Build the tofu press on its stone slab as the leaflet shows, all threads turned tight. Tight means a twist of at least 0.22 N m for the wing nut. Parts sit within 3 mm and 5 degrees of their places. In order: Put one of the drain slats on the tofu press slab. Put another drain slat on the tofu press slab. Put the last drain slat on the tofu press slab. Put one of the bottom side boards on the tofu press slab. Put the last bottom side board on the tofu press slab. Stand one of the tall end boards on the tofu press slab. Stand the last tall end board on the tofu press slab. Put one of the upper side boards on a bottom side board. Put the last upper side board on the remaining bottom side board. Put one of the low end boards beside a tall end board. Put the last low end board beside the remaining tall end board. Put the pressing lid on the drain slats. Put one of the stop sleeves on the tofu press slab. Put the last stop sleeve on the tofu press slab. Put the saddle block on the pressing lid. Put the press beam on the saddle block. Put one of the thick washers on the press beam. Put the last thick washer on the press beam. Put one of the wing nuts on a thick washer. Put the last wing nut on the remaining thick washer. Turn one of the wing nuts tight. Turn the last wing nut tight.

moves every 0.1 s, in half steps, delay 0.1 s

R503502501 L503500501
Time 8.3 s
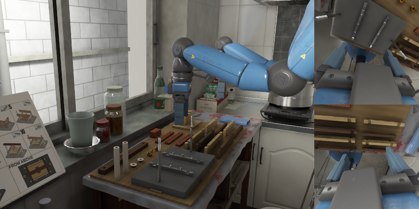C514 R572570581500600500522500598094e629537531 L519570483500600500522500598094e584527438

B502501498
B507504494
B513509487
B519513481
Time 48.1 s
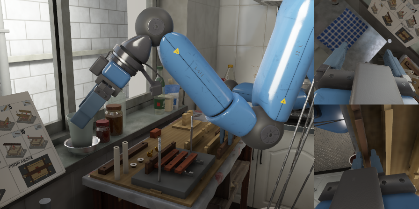C514 R571613537500600500411500546022e638550496 L460541392436576492488500599094e557549406

hold
hold
hold
R499500503
R497482499
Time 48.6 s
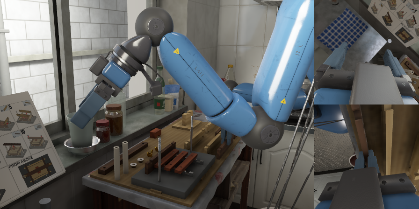C514 R571612537500600500411500546011e638550496 L460541392436576492488500599094e557549406

R493460492
R477450468
R460450442
R445460420
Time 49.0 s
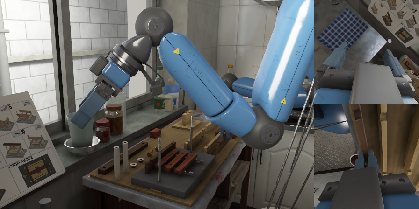C514 R566602530500600501411500546011e639550499 L460541392436576492488500599094e557549406

R435472405
R430480398
R430482397
R428486397
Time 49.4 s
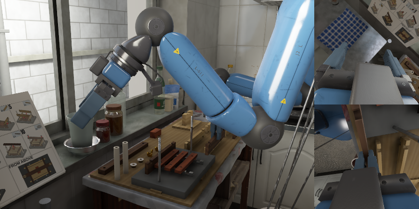C514 R551597508500600501411500546011e630552506 L460541392436576492488500599094e557549406

R426490398
R428494404
R433500410
R443512426
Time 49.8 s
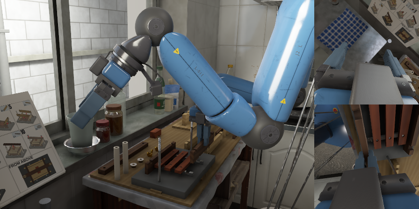C514 R536595487500600501411500546011e613551504 L460541392436576492488500599094e557549406

R457524444
R475530469
R489530489
R496520501
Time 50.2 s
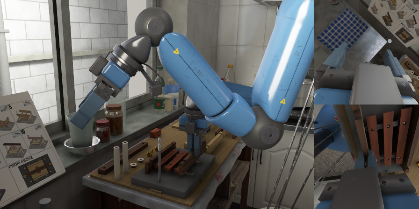C514 R530601478500600500411500546011e606550501 L460541392436576492488500599094e557549406

hold
hold
hold
R499502503
R501506502
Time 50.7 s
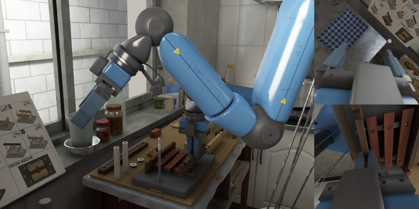C514 R530601478500600500411500546011e606550501 L460541392436576492488500599094e557549406

R501510504501502502500
R501510504
R499510503
R499510503
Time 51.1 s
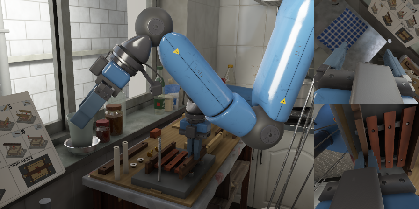C514 R530603478499600501412499547011e607550501 L460541392436576492488500599094e557549406

R499512503
R499512503
R499510503
R499510503
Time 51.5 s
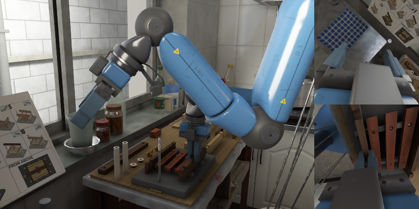C514 R530605478499600501412499547011e607550501 L460541392436576492488500599094e557549406

R499510503
R499506503
hold
hold
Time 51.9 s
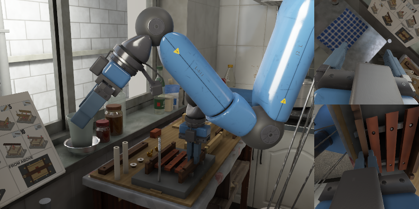C514 R530606478499600500412499547011e607550501 L460541392436576492488500599094e557549406

R499502503
hold
hold
hold
R499502503500500500510
R499502503500500500508
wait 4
